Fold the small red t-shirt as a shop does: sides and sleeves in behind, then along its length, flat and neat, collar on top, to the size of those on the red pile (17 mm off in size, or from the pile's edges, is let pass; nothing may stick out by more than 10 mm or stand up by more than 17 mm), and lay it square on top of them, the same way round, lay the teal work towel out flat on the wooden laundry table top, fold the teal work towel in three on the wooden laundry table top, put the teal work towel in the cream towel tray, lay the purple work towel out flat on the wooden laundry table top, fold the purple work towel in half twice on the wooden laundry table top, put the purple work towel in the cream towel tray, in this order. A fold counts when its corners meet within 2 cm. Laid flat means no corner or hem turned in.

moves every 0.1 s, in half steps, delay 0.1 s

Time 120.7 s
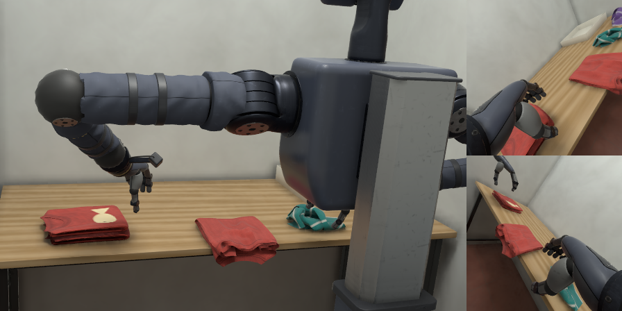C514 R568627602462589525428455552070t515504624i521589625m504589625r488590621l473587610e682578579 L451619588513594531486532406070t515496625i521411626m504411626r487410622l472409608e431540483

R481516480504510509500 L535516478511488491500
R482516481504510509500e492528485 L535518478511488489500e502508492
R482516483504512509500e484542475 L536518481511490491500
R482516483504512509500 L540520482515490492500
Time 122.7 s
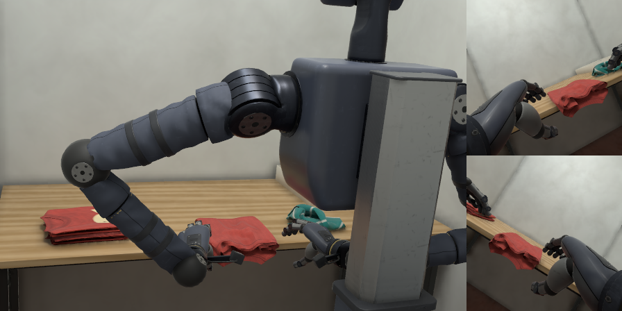C514 R548647588453565560471425559070t515504624i521589625m504589625r488590621l473587610e654614549 L496646574518563575516573434070t515496625i521411626m504411626r487410622l472409608e437580512

R479528492507508506500 L539532502513498499500
R481528493507508504500 L537532502511498499500
R483528493505506504500 L531528502509500498500e534542522
R485524496505506504500 L526524503509500498500
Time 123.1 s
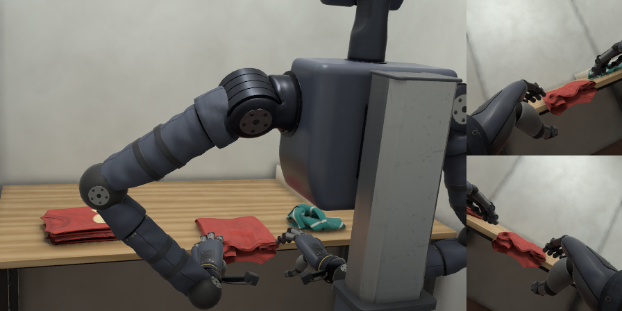C514 R543653587454559566478420556070t515504624i521589625m504589625r488590621l473587610e646618547 L504653575518556581518579441070t515496625i521411626m504411626r487410622l472409608e444591516

R488520499503504503500 L520520503506500500500
R490516497501502502500 L516516502504500499500
R494510498501502502500 L512508503
R496504499502502501500 L508506502502500501500
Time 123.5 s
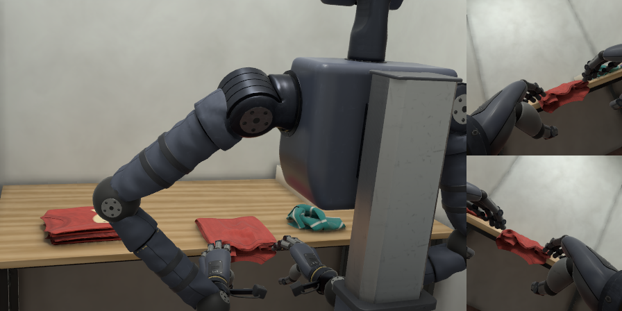C514 R541657586455557569482418555070t515504624i521589625m504589625r488590621l473587610e641620546 L508657576519552583518582445070t515496625i521411626m504411626r487410622l472409608e449596518

R498502499
hold
hold
Rt500497500i500504500m500503500r500503500l499507498 Lt500505500i500494500m500494500r500494500l500495499
R500500500502500501500t500489500i500512500m500512500r500511500l499510496 L502500501502500501500t500513499i500486500m500486500r500488500l500489495
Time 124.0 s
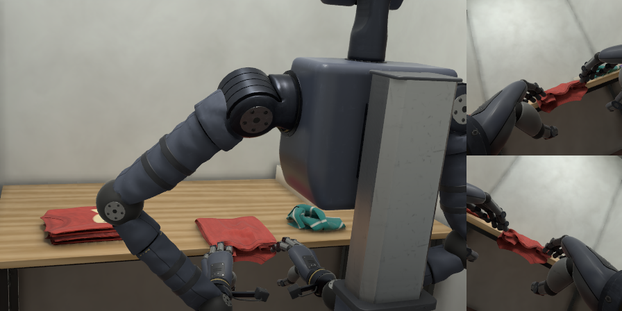C514 R541657586455556570482418554070t515504624i521589625m504589625r488590621l473588610e641620545 L509657576519552584518582446071t515496625i521411626m504411626r487410622l472409608e449597518

R498500499504500501500t501484499i500514500m500516500r500514500l499514494 L502500501504500501500t500515498m500484499r500487500l500487494
R496500499506500502500 L504500501506500502500i500491498m500489499r500491500l500492496
R496500499508500502500i500505499r500507500l499509495 L504500501508500502500m500495500r500494500
R496500499509500505500 L506500502510500503500l500499500
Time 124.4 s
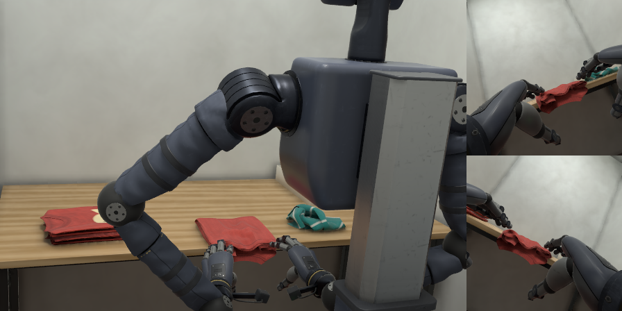C514 R540657586455553572483416552096t515488623i521604625m504605625r488604622l472601604e639620546 L509657576518549585517584448096t515511623i521398625m504394625r487396622l472396602e451598518

R496502501511500505500 L505500504511500505500
R493502502512500503500 L505502505511500505500
R495500503512500503500 L505500505512500503500
R495500505512500503500 L502500507512500503500
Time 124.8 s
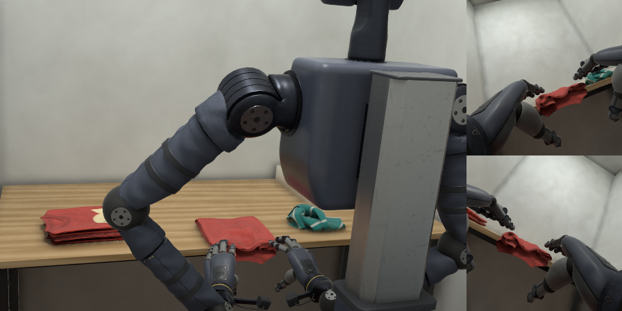C514 R539657586453546576485412545096t516488623i521606624m504606625r487607622l473601604e636621547 L510657577517542589515588455096t515512623i521398625m504393625r487393622l472397603e453601519

R496500505514500504500 L500500508514500504500
R496500507512500503500 L499500510512500503500
R494502513509500505500 L498500514509500505500e509508498
R492500521507500504500 L493500519507500504500e505506495
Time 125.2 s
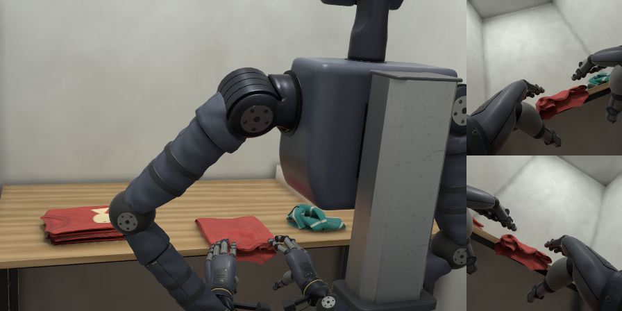C514 R538657587452539579487408537096t516488623i521606624m504606625r487607622l473601604e634622548 L511657579516535592513592463096t515512623i521398625m504393625r487393622l472397603e455603520

R492500529506500502500 L491500526506500502500
R489500532504500501500 L489500534504500501500
R489500534 L488500536
R489498534 L489498532502500501500
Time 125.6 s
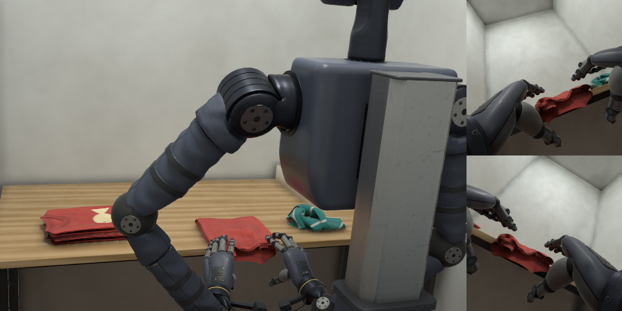C514 R536657594451533581490406533096t516488623i521606624m504606625r487607622l473601604e630622552 L508657585515531594511594467096t515512623i521398625m504393626r487393622l472397603e456603521

R491498533 L490498530
R490500530 L489498532
R490500530 L489500532
R489498532 L489500532
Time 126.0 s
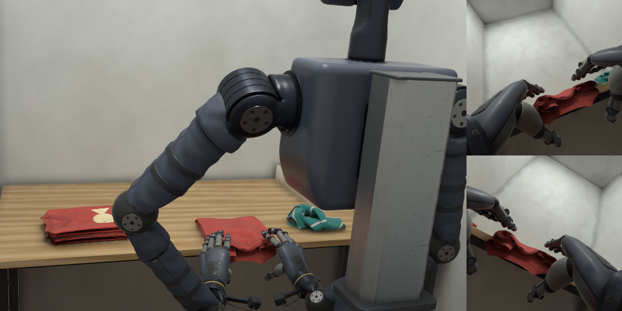C514 R534656600451534581489406533096t516488623i521606624m504606625r487607622l473601604e628622555 L506656591515530594511594468096t515512623i521398625m504393626r487393622l472397603e456603523

R490500530 L490500530e499496518
R490500528 L491498526
R494498523 L494498523
R495498517 L495500519
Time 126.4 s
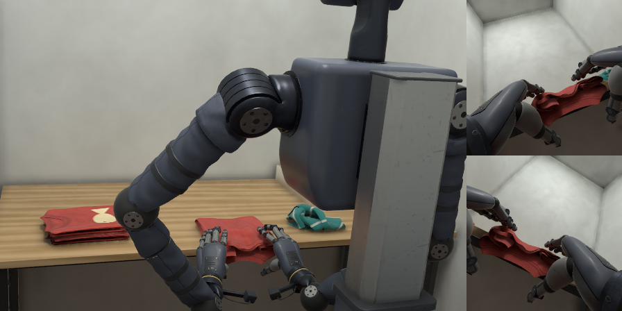C514 R531656608451534581490406533096t516488623i521606624m504606625r487607622l473601604e626622559 L504656599515530594511594468096t515512623i521397625m504393626r487393622l472397603e456602527

R497500512 L497500512
R498500508 L496500505
R499500504
L499500502
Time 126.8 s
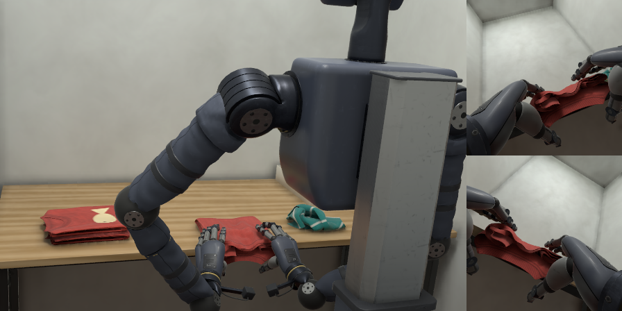C514 R531656610451534581489406533096t516488623i521606624m504606625r487607622l473601604e625622560 L503656601515531594511594468096t515512623i521397625m504393626r487393622l472397603e456602528

hold
hold
R501498498t500502501i500498501m500497500r500498500l500497502 L501498498t500494501i500501500m500503499r500503500l500502501
Rt499505501i500495501m500495500r500495500l500495503 L501498496t500490502i500504501m500505500r500505500l500504502
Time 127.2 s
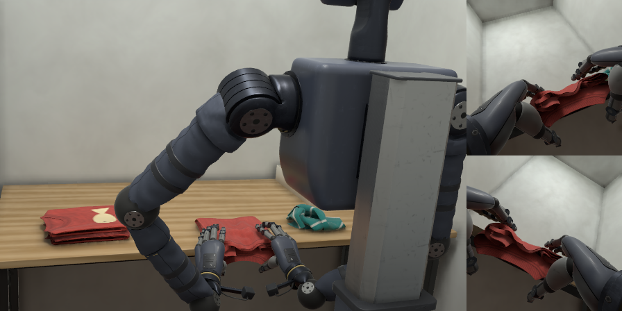C514 R531656610451534581489406533096t516488623i521605624m504605625r487606622l473600604e625622560 L503656601515531594511594468096t515511623i521398625m504394625r487394622l472398603e456602528

R501498496m500495500 L501496496t500491501i500503500m500505500l500504502
R501496496t500507501i500494500m500495500r500495500l500496502 L501496496t500493500i500499499m500506500r500504500l500505502
R501496496i500495500m500495500r500495500l500495502 L501496496t500496500m500505500r500504500l500505502
R501496498i500495500m500495500r500495500l500495502 Lt500495500i500496498m500505500l500506502
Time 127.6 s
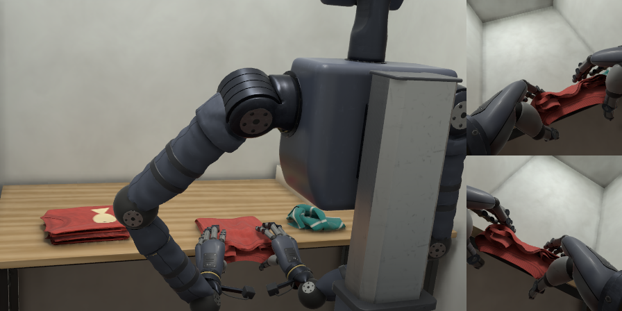C514 R531656609452534581489406533090t515494624i521598625m504599625r488600622l473594607e625622559 L503656600515531594511594468083t515501624i521405627m504401625r487399622l473406608e456602527

R501496498i500495500m500495500r500495500 L501498496t500494500i500491497m500505500r500504500l499506501
R503496497i500495500m500495500r500495500l500496501 L501496496m500505500r500504500l499504500
Rt499501499i500495500m500495500r500495500l500496500 Lt500495500m500505500l499500499
R501498496t500503499i500495500m500495500r500495500l500496500 L501496498t500495500m500505500r500504500l499498498
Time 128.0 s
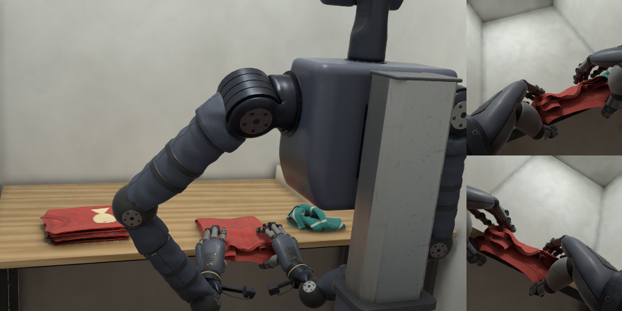C514 R531655609452534581489406533079t515497625i521591625m504592625r488593622l473587609e626622559 L504655600515531594511594468075t515494624i521401626m504408625r487405622l473418611e455601527

R501496496t500504500i500495500m500495500r500495500l500496500 L501496498t500495500m500505500r500504500
R501496496t500505500i500495500m500495500r500495500l500495500 L501496496t500496500m500505500r500504500
R501496498t500506500i500495500m500495500r500495500l500495500 L503496497t500496500m500505500r500504500l500503499
R501496498i500495500m500495500r500495500l500496500 L503496497t500496500m500505500r500504500l500506500
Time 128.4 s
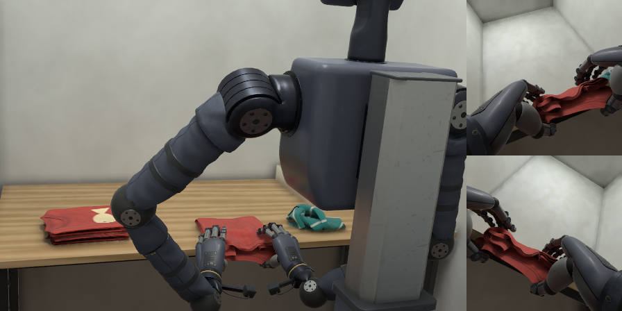C514 R531654608451534581489406533069t515502624i521585625m504587625r488587622l473582609e627622559 L504654599515531594511594468068t515490624i521400626m504413625r488409622l472415609e455601526

Rt500505500i500495500m500495500r500495500l500496500 Lm500505500r500504500l500506500
R501498496t500505500i500495500m500495500r500495500l500496500 L501498498t500497500m500505500r500504500l500506500
R501496496t500505500i500495500m500495500r500495500l500496500 L501496496t500497500m500505500r500504500l500506500
R503496497t500505500i500495500m500495500r500495500l500496500 L501496496m500505500r500504500l500506500
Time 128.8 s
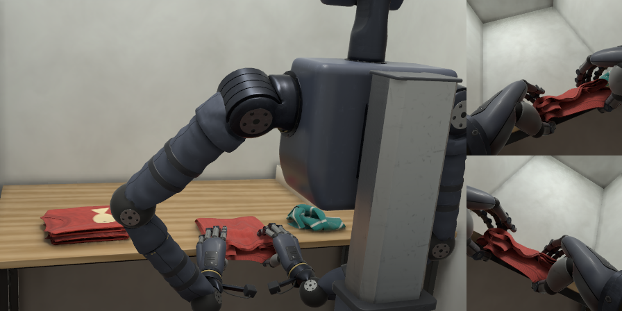C514 R531653607452534581489406533056t515509624i521579625m504580625r488581622l473577609e627622559 L504654599515531594511594468061t515486624i521400626m504419625r488414622l473423609e455601526

R503496497t500505500i500495500m500495500r500495500l500496500 L501496496t500497500m500505500r500505500l500506500
Rt500505500i500495500m500495500r500495500l500496500 Lm500505500r500505500l500506500
R501498498t500505500i500495500m500495500r500495500l500495500 L501496498t499497500m500505500r500505500l500505500
R501496496t500505500i500495500m500495500r500495500l500495500 L501496496t499497500m500505500r500505500l500505500
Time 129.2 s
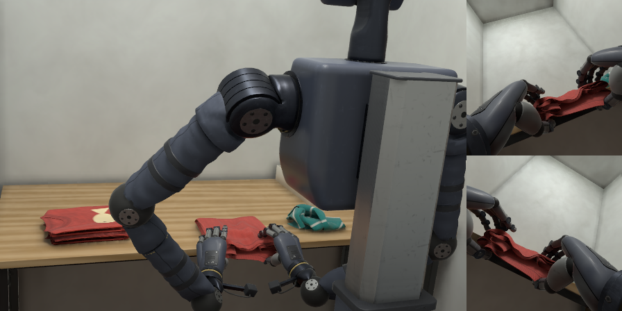C514 R532653607451534581489406533042t515515624i521572625m504573625r488574622l473571609e628622558 L504653598515531594511594468054t515482624i521400626m504427625r488421622l472432609e454600525

R501496496t500505500i500495500m500495500r500495500l500495500 Lt500497500m500505500r500505500l500505500
R501496496t500505500i500495500m500495500r500495500l500495500 L501498496t500497500m500505500r500505500l500505500
Rt500505500i500495500m500495500r500495500l500495500 Lt500497500m500505500r500506500l500504500
R501500498t500505500i500495500m500495500r500495500l500495500 L501498496t500497500m500505500r500506500l500504500
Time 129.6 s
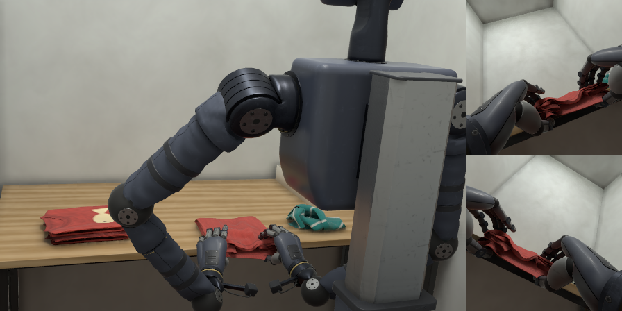C514 R532652606451534581489406533030t515521624i521566625m504567625r488568622l472564609e629622558 L504652597515531594511594468048t515479624i521400626m504433625r488427622l472438609e454600525

R501500498t500505500i500495500m500495500r500495500l500495500 Lt500496500m500505500r500506500l500504500
R501500496t500505500i500495500m500495500r500495500l500495500 L501500496t500496500m500505500r500506500l500504500
Rt500505500i500495500m500495500r500495500l500495500 Lt500496500m500505500r500506500l500505500
R501500496t500506500i500494500m500495500r500495500l500495500 L503500497t500496500m500505500r500506500l500505500
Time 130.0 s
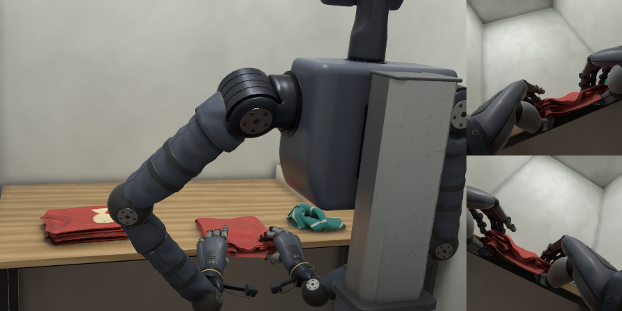C514 R532652606451534581489406533020t515526624i521560626m504562625r488563622l472559609e629622558 L504652597515531594511594468041t515475624i521400626m504438626r488434622l472442609e453600525

Rt499506500i500494500m500494500r500494500l500494500 Lt500496500m500506500r500506500l500505500
R501500498t499506500i500494500m500494500r500494500l500494500 L501500498t500496500m500506500r500506499l500505500
R501500498t500506500i500493500m500494500r500494500l500494500 L501500498t500496500m500507499r500507499l501505500
Rt500506499i500492498m500493499r500494499 Lt500496500m500507499r500506499
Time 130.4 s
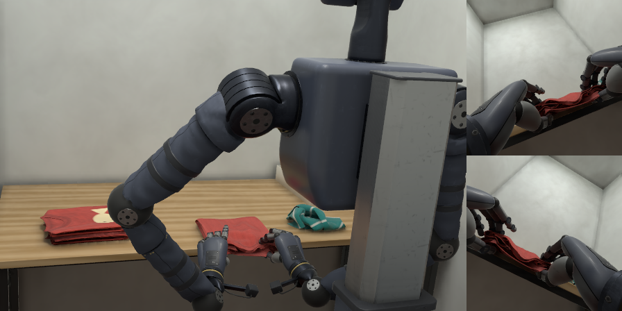C514 R532652605451534581490406533009t515532625i521555627m504556626r488556622l472552610e629622557 L505652596515530594511594468035t515471625i521400626m504442627r488440622l472449609e453600525

Rt500507500i500491498m500493499r500493499 Lt500496500m500508499r500506500
Rt500504499i500495498m500492498r500493499 Lt500495500m500503499r500506500
Rt501510498i500494498m500496498 Lt499494500r500506499
Rt501516495i499490496m501495497 Lt499494500
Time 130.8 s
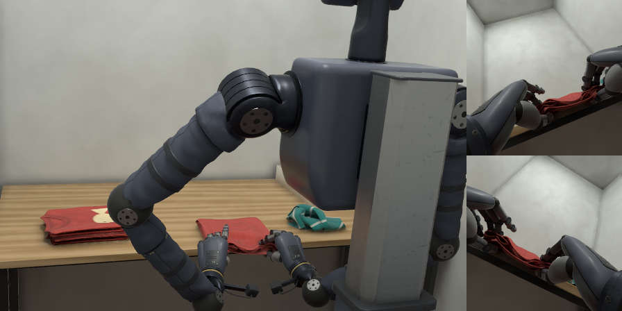C514 R532651605451533581490406532005t515532626i521552626m503552627r487550622l472549609e629622557 L505652596515530594510594468030t515467625i521400626m503444627r487445623l473451609e453600524

Rt502522493i499486495m501493496 Lt500493499r501503498
Ri498486495 Lt500492499
Lt500492499
Rt501521493 Lr500503499
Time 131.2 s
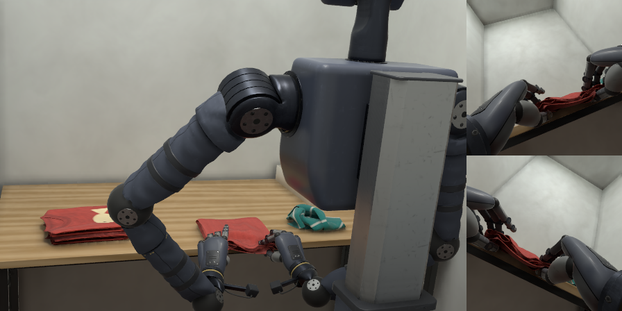C514 R532651605451533581490406532003t515533625i521552626m504552626r487550622l472549609e629622557 L505652596515530594510594468026t515462625i521400626m503442628r487444623l473451609e453600524

Lt500493499m501505498r500497500l499497501
Lt500490497i500499500m501507497r500483499l499478501
Lt501485494i500503501m501509496l500475500
Lt501482492i500505501m501511495l501480499
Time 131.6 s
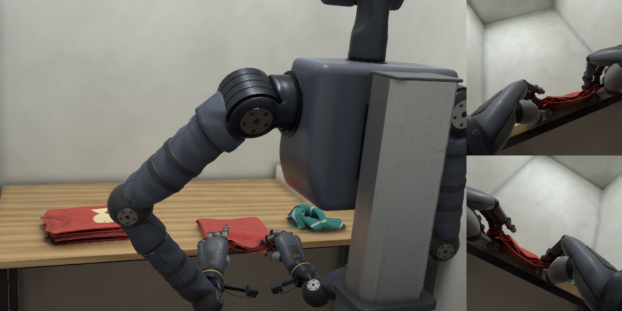C514 R532651605451533581490406532003t515534625i520552626m504552626r487550622l472549609e629622557 L505652596515530594510594468024t516459625i521400626m504441628r487434622l471439611e453600524

R501502504 L499498502498500499500t501484493
R501498504 L499494502496500499500r501500500
R501492504497500497500 L499490504496500499500r500502500
R499488504494500498500 L499488504496500499500t499489496e490488506
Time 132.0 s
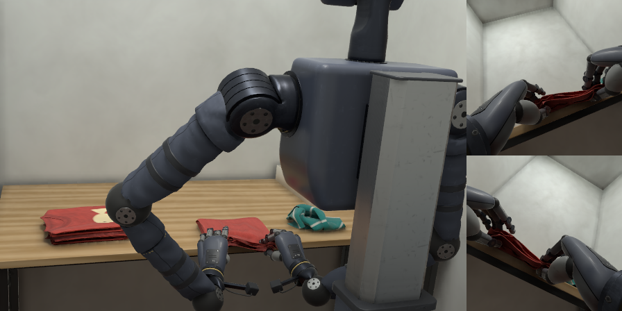C514 R532650605452534581489406533003t515534625i520552626m504551626r487549622l472549609e630622557 L505651596515532594511594466016t518453622i521405627m504440628r488428622l472425609e452599524

R499488502494500498500 L499486502494500498500t499490496r500501500
R499486502494500498500 L499486502495500496500r500499500
R499486502494500498500 L499486502495500496500t499490496i500501501r500499500
R499486502494500498500 L499486502494500498500
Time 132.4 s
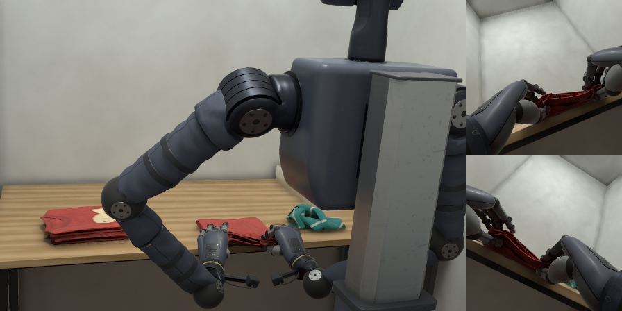C514 R532648605452538579488408537002t515534625i520552626m504551626r487548622l472549609e632621557 L505648596516535592513592463015t518452623i521405627m504441628r487428622l472425609e450596524

R499488504494500498500 L499486504494500498500r500501500
R499488504494500498500 L499488504494500498500
R499488504494500498500 L499488504494500498500
R499488504494500498500 L499488504497500497500
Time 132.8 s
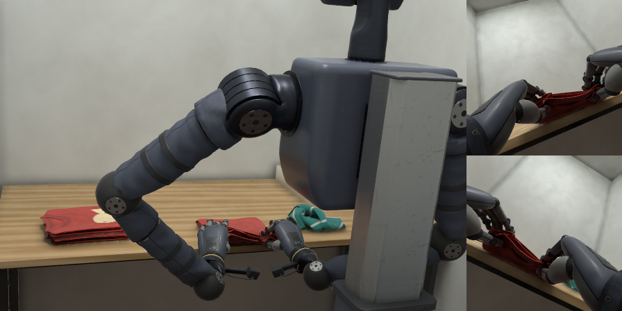C514 R532645606453543577487410542002t515534625i520552626m504551626r487548622l472549609e634621557 L504645597516539590513590458013t518452623i520408628m504441628r487429622l472425609e447594523

R499488504496500499500 L498488506497500497500r500499500
R498490506494500498500 L498490506494500498500
R498490506494500498500 L499490504494500498500
R498492506495500496500 L499492504494500498500
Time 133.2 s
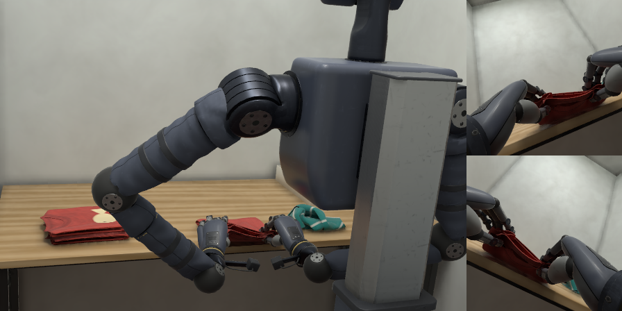C514 R532643607453546575485412545002t515534625i520552626m504551626r487548622l472549609e635620557 L504643598517542589515588455013t518452623i520408628m504441628r487428622l472425609e445591523

R499494504 L498494506496500499500r500501500
R499496502498500499500 L499496504496500499500
R499498502498500499500 L498498501
R499498502498500499500
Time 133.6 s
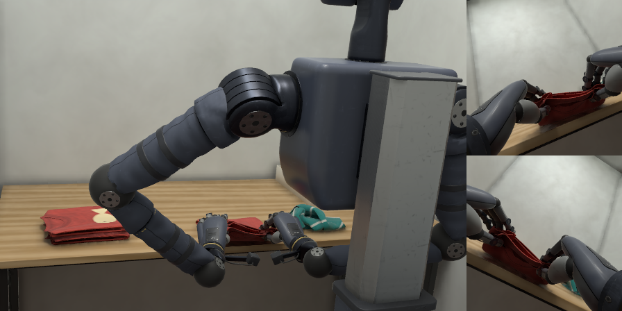C514 R531642608454548574484413547002t515534625i520552626m504551626r487548622l472549609e636620556 L504642599517545588515587453013t518452623i520408628m504441628r487429622l472425609e444590523

Lr500499500
hold
hold
Li501497500r499503501
Li502500500
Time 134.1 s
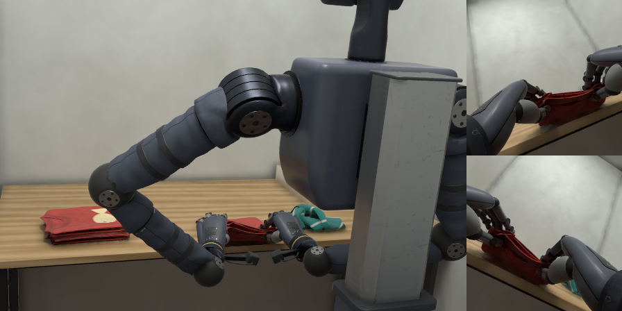C514 R531642608454549574484413547002t515534625i520552626m504551626r487548622l472549609e636620556 L504642599517545588515587453013t518452623i521407628m504441628r487429622l472425609e444590523

Li503508501r499503501
Li502508501r500503501
Li501508501r500504500
Li500507500r500505500
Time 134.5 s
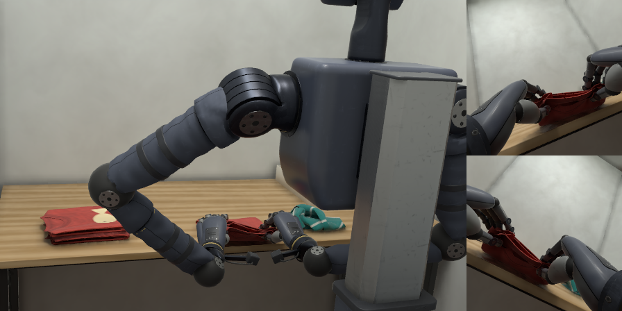C514 R531642608454549574484413547002t515534625i520552626m504551626r487548622l472549609e636620556 L504642599517545588516587453009t518452623i523415629m504441628r486433623l472425609e444590523

Li500507500r500505499
Li499507500r501505499
Li499507500r501505499
Li499507500r501505499
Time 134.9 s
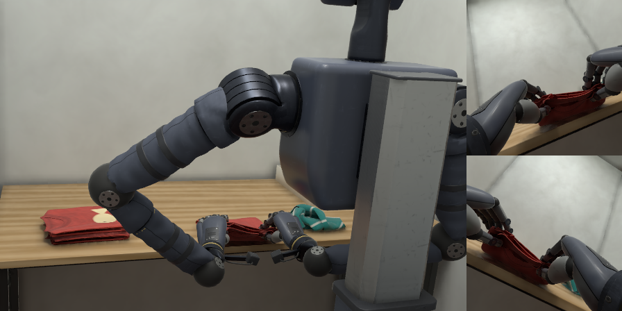C514 R531642608454549574484413547002t515534625i520552626m504551626r487548622l472549609e636620556 L504642599517545588516587453006t518452623i523422629m504441628r487439622l472425609e444590523

Li500507499
Li500507499
Li499507499
Li499506499
Li499506499
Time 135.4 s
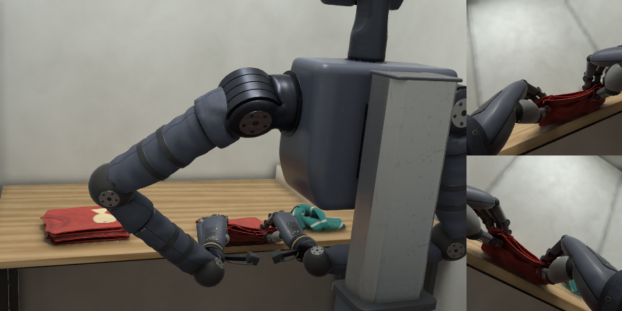C514 R531642608454549574484413547002t515534625i520552626m504551626r487548622l472549609e636620556 L504642599517545588516587453002t518453623i522430628m504441628r488443621l472425609e444590523

Li500506499
hold
Li499500500
Li499507499
Li499506499
Li500506499
Li500506499
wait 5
R500496500498500499500 L499496502498500499500
R499492502494500498500 L499490504494500498500
R500484506488500497500 L498482506490500497500
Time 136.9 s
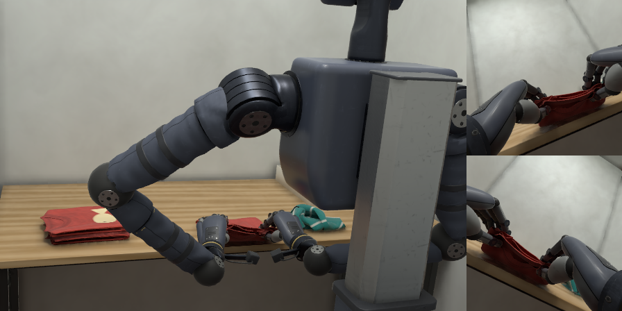C514 R531641608454551573484414549002t515534625i520552626m504551626r487548622l472549609e636620556 L504641599517546587516586451002t518453623i522431628m504441628r488443621l472425609e443589522

R497476510485500496500 L498476508487500494500
R497470512483500493500 L497470512483500493500
R496466514483500493500 L496468514481500493500e477464500
R496466515481500495500 L493466517481500495500
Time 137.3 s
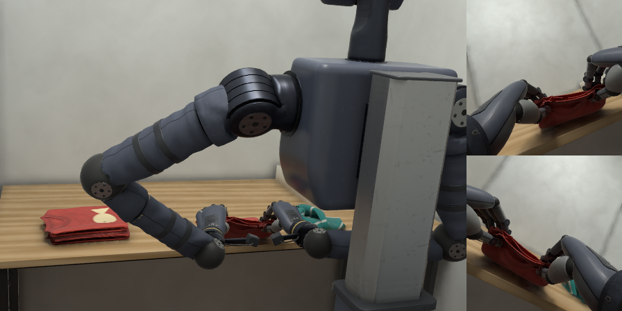C514 R531637610456560567481421558002t515534625i520551626m504551626r487548622l472549609e637620555 L503637601519554582519579442002t518453623i522431628m504441628r488443621l472425609e440585521

R493466517481500495500 L493466517481500495500
R493466519481500493500 L495466519481500493500
R494464521481500493500 L493466519481500493500i499506499
R494464523481500495500 L492464523479500494500
